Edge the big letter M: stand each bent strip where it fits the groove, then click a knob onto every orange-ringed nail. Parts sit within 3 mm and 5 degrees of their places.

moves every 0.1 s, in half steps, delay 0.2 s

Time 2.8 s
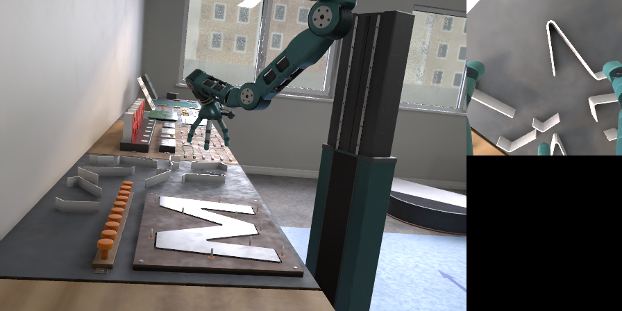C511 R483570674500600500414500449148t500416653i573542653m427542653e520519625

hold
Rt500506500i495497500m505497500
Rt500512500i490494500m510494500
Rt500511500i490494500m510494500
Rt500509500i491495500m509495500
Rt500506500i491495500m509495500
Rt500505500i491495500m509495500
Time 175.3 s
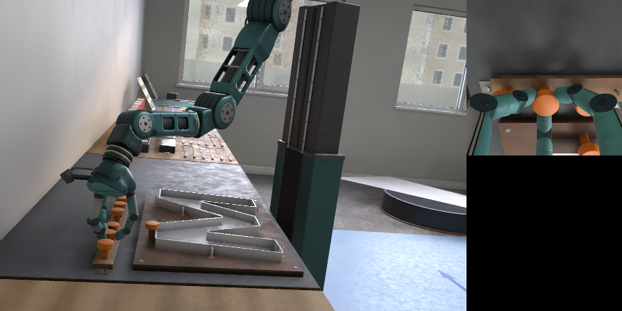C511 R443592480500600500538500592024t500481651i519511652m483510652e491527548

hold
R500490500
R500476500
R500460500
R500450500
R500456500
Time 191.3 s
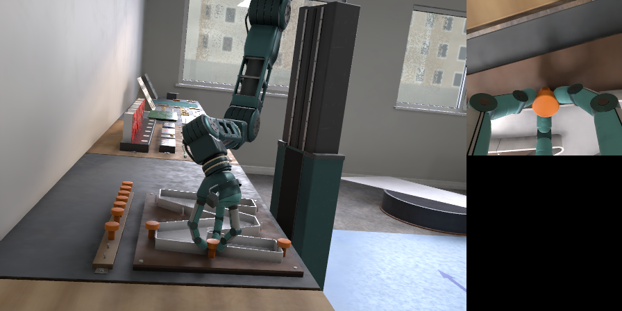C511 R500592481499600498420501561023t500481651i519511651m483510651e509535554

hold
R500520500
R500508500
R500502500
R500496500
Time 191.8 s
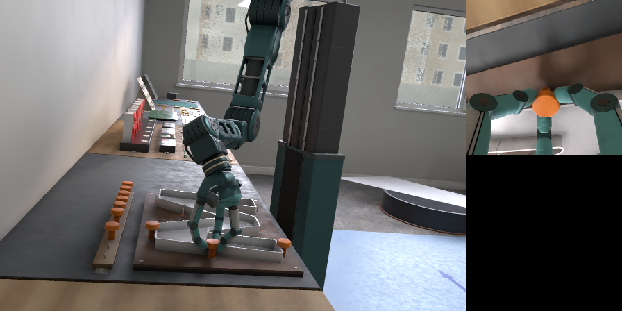C511 R500592481499600498420500561023t500481651i519511651m483510651e510535554

hold
Rt500534477i459476464m541476462
Rt500531481i462478470m538478468
Rt500531480i462478469m539478467
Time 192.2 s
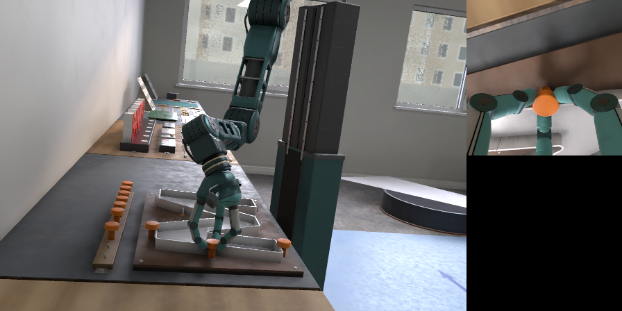C511 R500592481499600499420500561023t500481651i519511651m483510651e510535554

Rt500526485i468481477m533481475
Rt500509496i488493494m513493494
Rt500499500i500500501m501500500
R500498500i501500500m499500500
Rt500499499i501500499m499501499
Rt500499499i501501499m499501499
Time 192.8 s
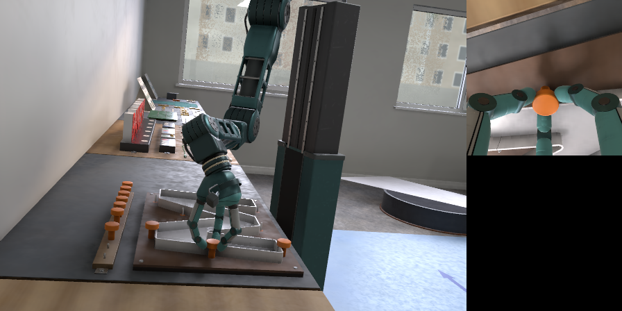C511 R500592481499600499420500560027t500479651i521512652m482511652e510535554

Rt500495500i504502500m494503500
Rt500488501i510506501m489506500
Ri508505501
Rt500493501i505503500m494503500
Ri501501500
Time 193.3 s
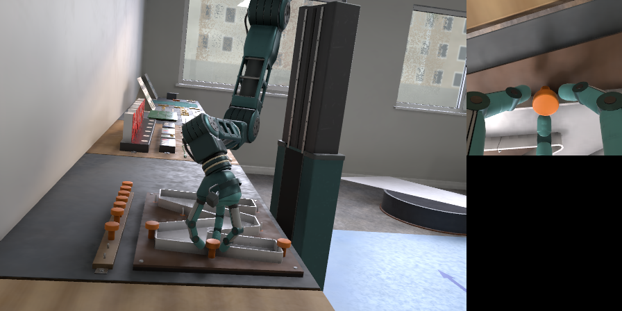C511 R500592481499600499420500560044t500470652i527516652m474515652e510535554

hold
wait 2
R500488500
R496474500
R480466504500504500500
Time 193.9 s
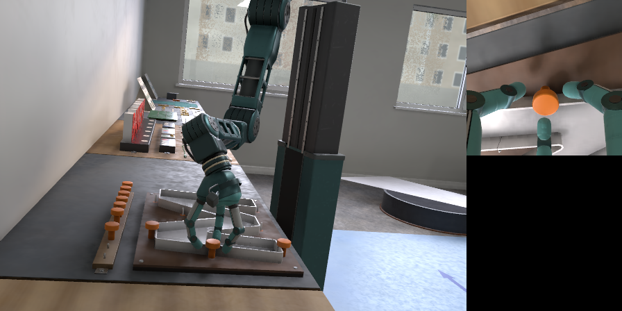C511 R500591481499600499420500560051t500466652i530517652m470517652e510535554

R461468509502506500500
R431480513500508500500
R405492518500512500500
R386500522500516500500
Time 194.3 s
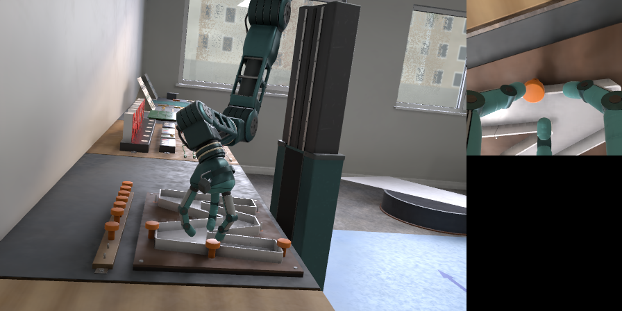C511 R494585482499600500422500563051t500466652i530517652m470517652e508535554

R374500524500516500500
R370500526502516500500
R372500524500516500500
R384500522500516500500
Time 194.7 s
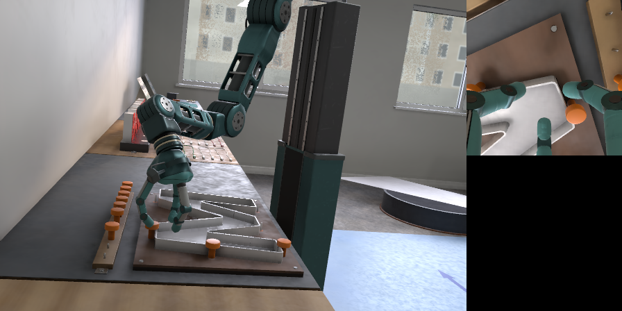C511 R469584487500600499430500571051t500466652i530517652m470517652e498532553

R399500518500512502500
R427504513500508502500
R457508509500506502500
R482510504
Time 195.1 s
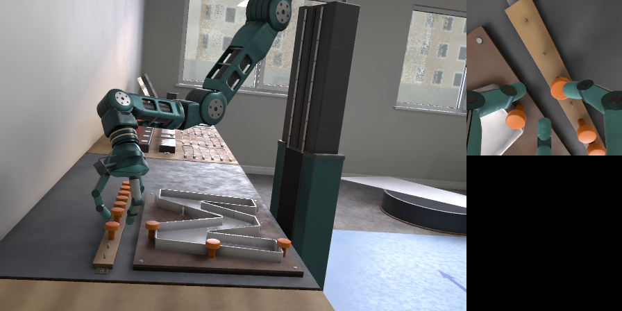C511 R445585492500600500437501578051t500466652i530517652m470517652e484525551

R494508501
R500504498
hold
hold
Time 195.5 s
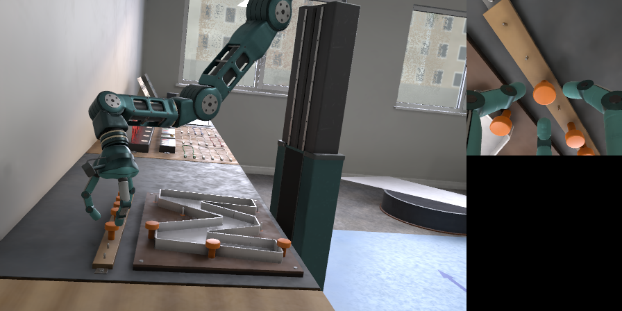C511 R442586493500600500439500579051t500466652i530517652m470517652e480523550

hold
R500512500t500505500i496498500m503498500
R502524500
R500526500t500505500m504498500
R500520500t500505500i496498500m503498500
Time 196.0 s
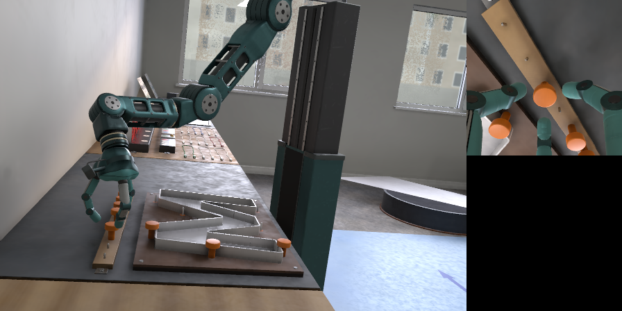C511 R442588493500600500439500579048t500468652i528516652m472516652e480523550

R500512500t500504500i496498500m503498500
R500506500t500505500m503498500
R500502500t500504500i496498500m503498500
Rt500504500i496498500m503498500
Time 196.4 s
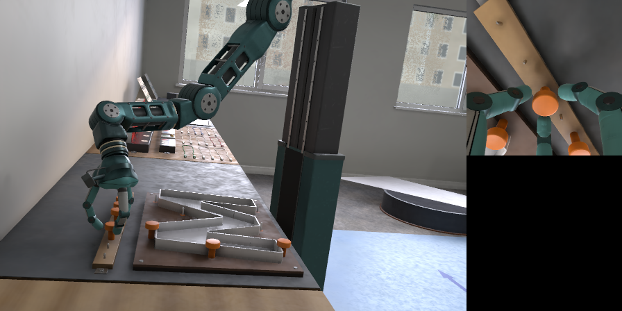C511 R442592493500600500439500579037t500474652i524514652m475514652e480522549

Rt500504500m503498500
Rt500504500i496498500m503498500
Rt500502500i496498500m503498500
Rt500507497i491495496m509495496
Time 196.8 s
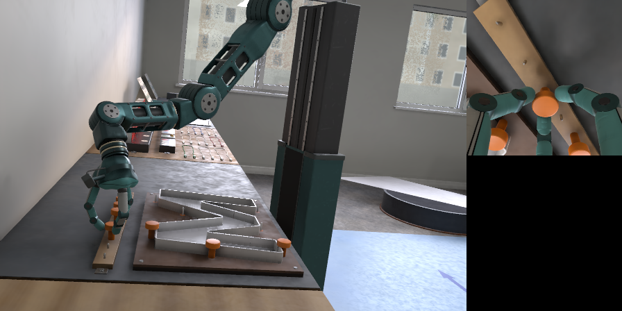C511 R442592493500600500439500579029t500479653i520512652m479512652e480522549

Rt500522488i473484482m527484483
Rt500535476i460477464m540477465
Rt500537473i457475459m543475460
Rt500536474i458476461
hold
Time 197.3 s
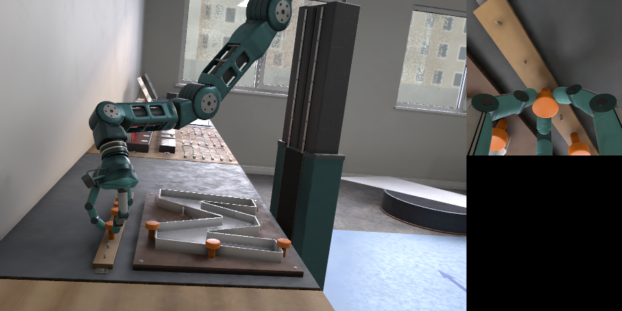C511 R442592493500600500439500579024t500482651i518510651m481511651e480522549

Rt500535475
R500498500
R500490500
R500478502
R500460502
R500448500
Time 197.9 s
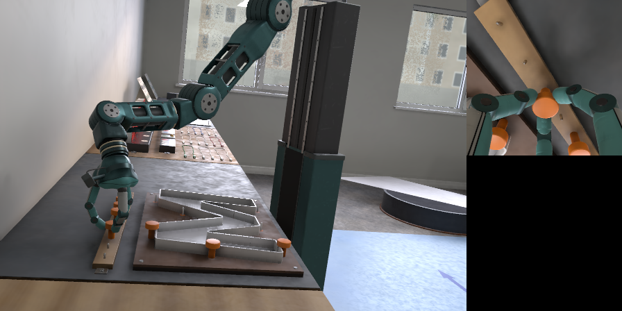C511 R442591492500600500439500579023t500482651i518510651m481511651e480522550

R500456500
R500472500
R500486500
hold
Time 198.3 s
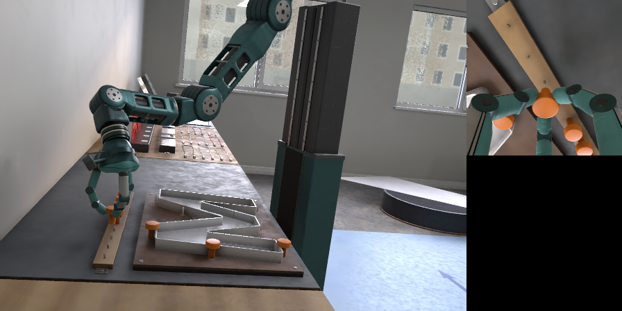C511 R442582493499600500439500579023t500482651i518510651m481511651e481523550

hold
hold
B499500497
B496500487
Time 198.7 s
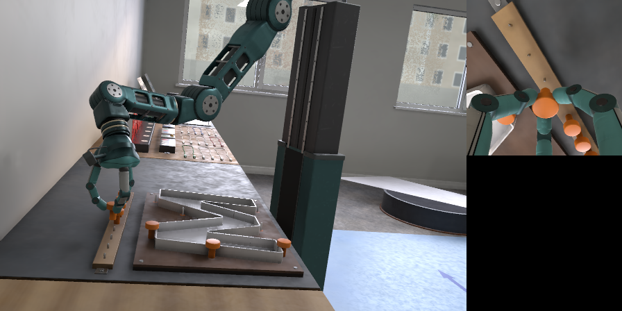C511 R442581493500600500439500579023t500482651i518510651m481511651e481523550

B491500473
R500498502 B487500459
B483501447
R500498504 B480501437
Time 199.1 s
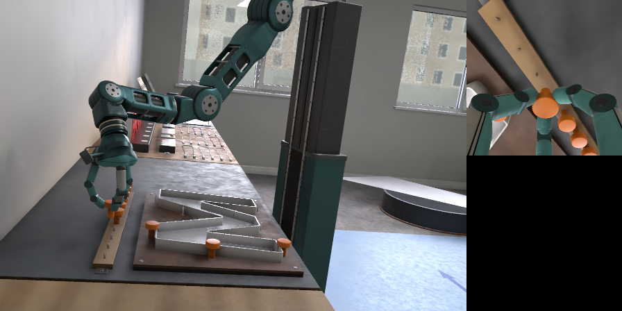C511 R439581498500600500443500582023t500482651i518510651m481511651e481523553

R500498504 B478501430
B477502426
R500500500 B475502422
B475502424
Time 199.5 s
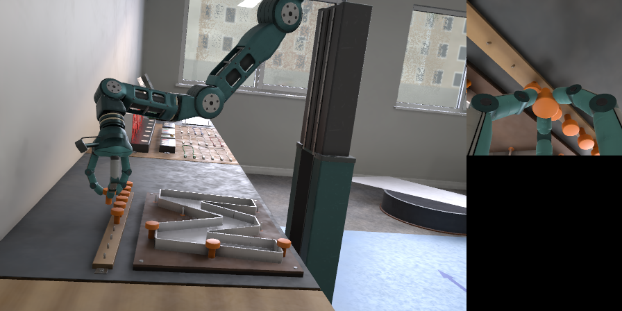C511 R431580522500600500459500591023t500482651i518510651m481511651e483523567

R502500500500502500500 B477502429
B480502435
B482501444
B485501455
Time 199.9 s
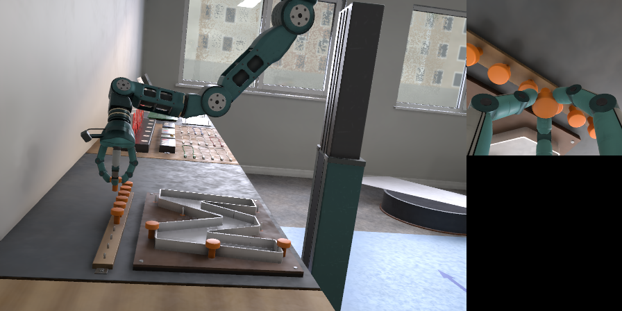C511 R428580551500600500481500598023t500482651i518510651m481511651e488523583

R498500496 B489501468
B494501481
R500500498500498500500
R498502498
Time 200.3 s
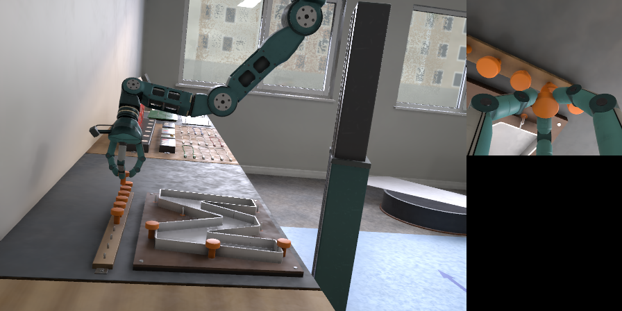C511 R429580567500600500494500600023t500482651i518510651m481511651e493523593

R498502498
hold
hold
hold
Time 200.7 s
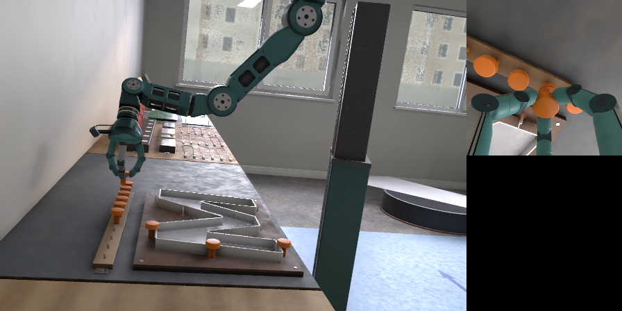C511 R429581567500600500493500600023t500482651i518510651m481511651e494523593

R511498495 B500500500
R522498485
R543500471i458477462m543475460
R563500456500498500500i458477462
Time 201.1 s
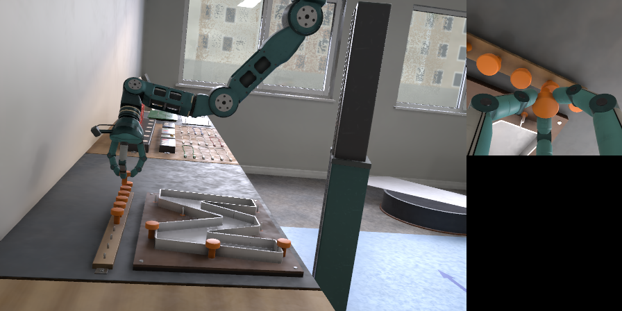C511 R431580566500600500493500600023t500482651i518510651m481511651e494524593

R586500443i458477462
R599500433500498498500i458477462
R604500431500498498500i458477462
R604500429i458477462
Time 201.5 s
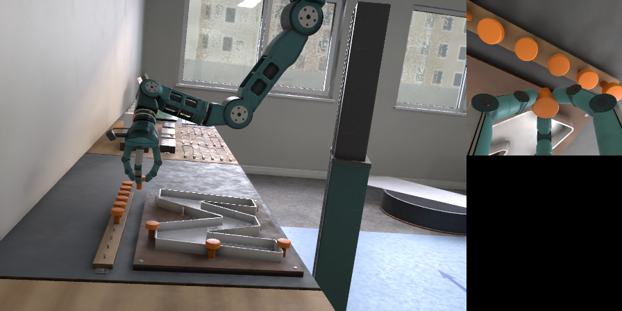C511 R446580556499600500492500600023t500482651i518510651m481511651e506531590

R604500429500498498500i458477462
R604502431i458477462
R604502431500498500500i458477462
R604500429500498500500i458477462
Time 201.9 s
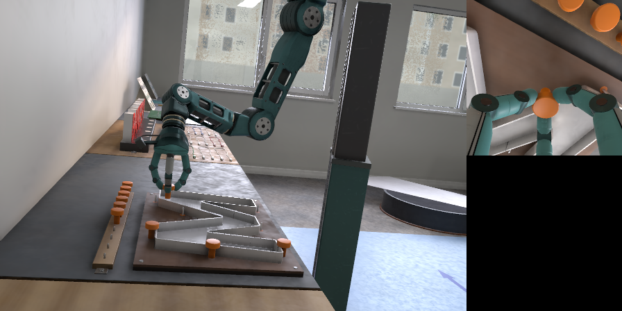C511 R468580540500600500491500600023t500482651i518510651m481511651e522537588

R604500429500498498500i458477462
R604500431498496498500i458477462
R604500431i458477462
R602500431500498498500i458478462
